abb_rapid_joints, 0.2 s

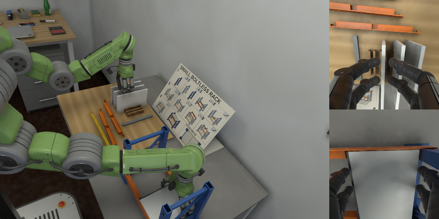R joints 23 4 57 30 145 111 -149, 528 -379 69, 0 2 -100, 0 -100 -2, 118, tips 19 -67 148, 18 67 148, -18 67 148, -18 -67 148. L joints 0 24 15 79 107 162 18, 571 193 164, 0 0 -100, 0 100 0, 14, tips 18 15 147, 18 -15 146, -18 -15 146, -18 15 147. Torso joints 783. Base. Camera 176 -666 872, 46 60 -65, 85 -51 13
T_ROB_R: MoveAbsJ [22.9,3.7,57.4,29.9,145.2,111.3,-149.2], vmax, fine, tool0;
T_ROB_R: g_MoveTo 118.1;
T_ROB_R: Set_thumb [18.6,-67.2,148.1];
T_ROB_R: Set_index [18.4,66.9,147.9];
T_ROB_R: Set_middle [-18.4,67.0,148.0];
T_ROB_R: Set_ring [-18.4,-67.1,148.1];
T_ROB_L: MoveAbsJ [-0.4,23.8,14.8,79.1,107.4,162.2,17.7], vmax, fine, tool0;
T_ROB_L: g_MoveTo 13.6;
T_ROB_L: Set_thumb [18.4,15.1,146.8];
T_ROB_L: Set_index [18.4,-14.5,146.2];
T_ROB_L: Set_middle [-18.4,-14.6,146.0];
T_ROB_L: Set_ring [-18.4,14.8,146.7];
Set_torso [783.2];
Set_base [0.0,0.0,0.0];

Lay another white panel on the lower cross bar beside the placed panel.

T_ROB_R: MoveAbsJ [22.0,2.2,60.3,30.4,143.7,114.1,-149.8], vmax, fine, tool0;
T_ROB_R: g_MoveTo 117.4;
T_ROB_R: Set_thumb [18.6,-68.1,148.1];
T_ROB_R: Set_index [18.4,66.4,148.1];
T_ROB_R: Set_middle [-18.4,66.5,148.2];
T_ROB_R: Set_ring [-18.4,-66.8,148.2];
T_ROB_L: g_MoveTo 13.7;
T_ROB_L: Set_index [18.4,-14.8,146.3];
T_ROB_L: Set_middle [-18.4,-14.2,145.8];
T_ROB_L: Set_ring [-18.4,14.2,146.5];
